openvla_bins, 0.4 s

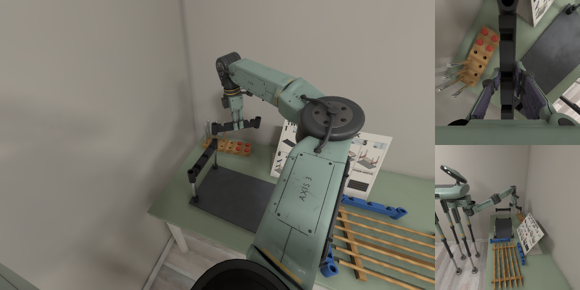R 88 -97 662, 20 71 67, 26 62 -74, 25. Base. Camera 624, 0 -77 -64

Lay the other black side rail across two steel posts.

191 160 100 128 95 100 0 128 128 128
